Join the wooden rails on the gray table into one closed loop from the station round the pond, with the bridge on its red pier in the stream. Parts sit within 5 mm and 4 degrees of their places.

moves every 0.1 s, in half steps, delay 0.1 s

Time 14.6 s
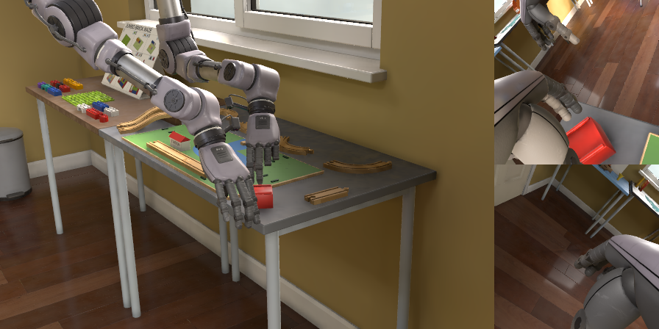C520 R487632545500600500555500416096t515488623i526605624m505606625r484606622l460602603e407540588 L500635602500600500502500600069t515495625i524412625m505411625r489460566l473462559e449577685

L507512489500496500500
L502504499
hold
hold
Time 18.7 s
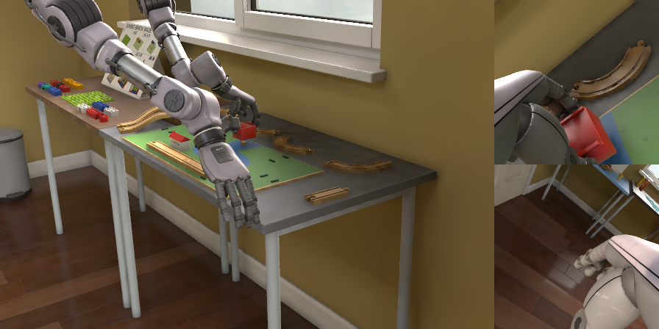C520 R487632545500600500555500416096t515488623i526605624m505606625r484606622l460602603e407540588 L490638712500600500416500446047t515485624i523422625m505422625r488457556l472460551e426546752

hold
hold
L500504500501500502500
L499508503500500504500
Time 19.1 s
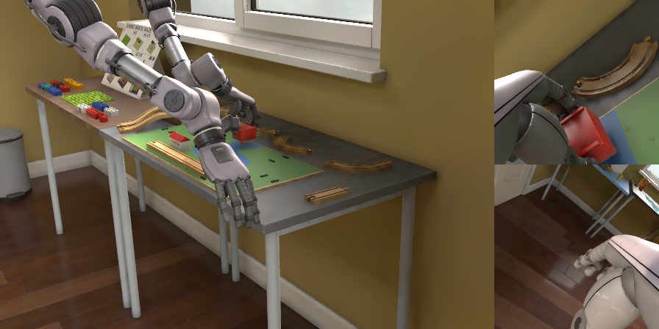C520 R487632545500600500555500416096t515488623i526605624m505606625r484606622l460602603e407540588 L490638713500600500416500445047t515485624i523422625m505422625r488457556l472460551e426546752

L499512503
L501512502
L500514500
L500514500
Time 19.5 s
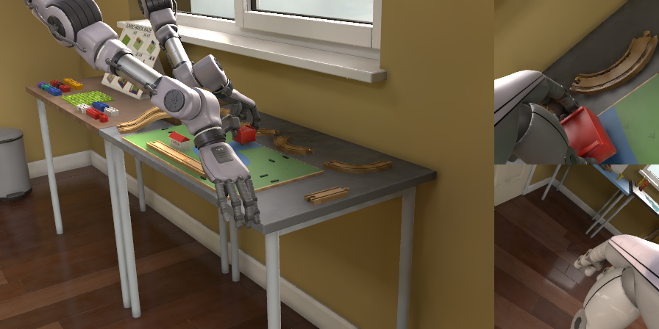C520 R487632545500600500555500416096t515488623i526605624m505606625r484606622l460602603e407540588 L490641713498600501416498445047t515485624i523422625m505422625r488457556l472460551e427547751

hold
hold
L500500500
L500500500498500501500
hold
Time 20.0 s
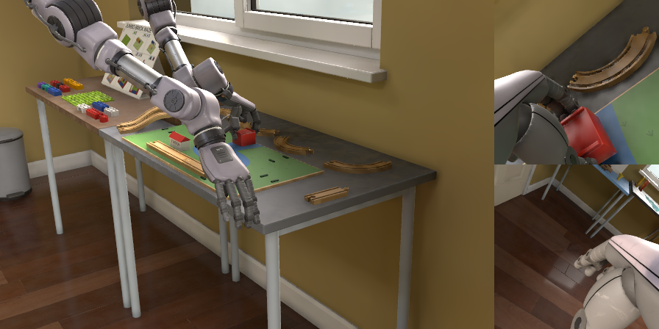C520 R487632545500600500555500416096t515488623i526605624m505606625r484606622l460602603e407540588 L490643713498600500416498445047t515485624i523423625m505423625r488457556l472460551e426547750

hold
L499500498502500496500
L499502498506500494500t500488499i500506500m500506499l500499500
L499506498t500496500i500502500m500502500l500499500
